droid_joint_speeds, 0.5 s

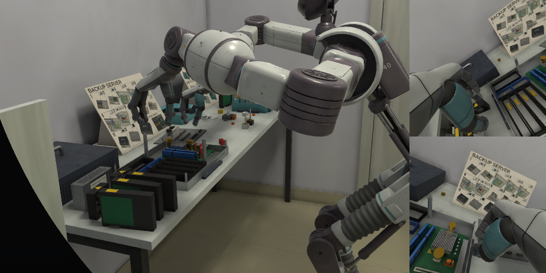R joints 135 27 -107 124 50 -79 115, 659 66 905, 9 16 -98, 99 -13 7, 9, tips 21 37 154, 23 79 155, 8 55 93. L joints 142 94 -95 127 77 -71 35, 590 459 1015, 1 0 -100, -100 1 -1, 63, tips 22 -17 153, 30 -99 154, 6 -100 154. Torso joints 339. Base. Camera -33 1528 1325, 38 -88 -29, -92 -39 -4

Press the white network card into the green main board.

[-0.07, 0.42, -0.02, -0.20, -0.02, 0.58, -0.37, 0.92, 0.000, 0.000, 0.000, 0.000, 0.000, 0.000, 0.000, 0.000, 0.000, 0.00, 0.00, 0.00, 0.00, 0.00, 0.00, 0.00, 0.47, 0.000, 0.000, 0.000, 0.000, 0.000, 0.000, 0.000, 0.000, 0.000, -0.001, 0.000, 0.000, 0.000]
